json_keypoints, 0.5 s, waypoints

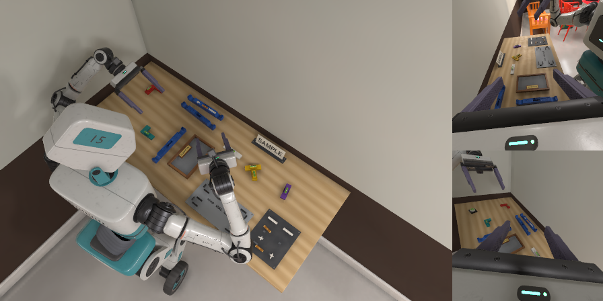R 386 -251 346, 68 60 -42, 68 -73 4, 88. L 452 86 303, -10 -86 -51, -99 10 1, 128. Base. Camera -143 -633 1439, 41 25 -88, 49 -87 -2
{"right": {"points": [304.4, -323.4, 396.2, 349.3, -211.4, 343.6, 422.5, -290.6, 348.2]}, "left": {"points": [463.5, 188.7, 364.5, 378.3, 93.7, 304.5, 525.5, 78.4, 302.3]}, "base": [0.0, 0.0, 0.000]}

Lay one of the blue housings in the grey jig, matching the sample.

{"right": {"points": [444.5, -226.4, 303.6, 472.6, -122.2, 241.0, 530.2, -158.2, 244.0]}, "left": {"points": [463.6, 188.8, 364.4, 378.3, 93.8, 304.6, 525.5, 78.5, 302.3]}, "base": [-0.2, 0.0, 0.000]}
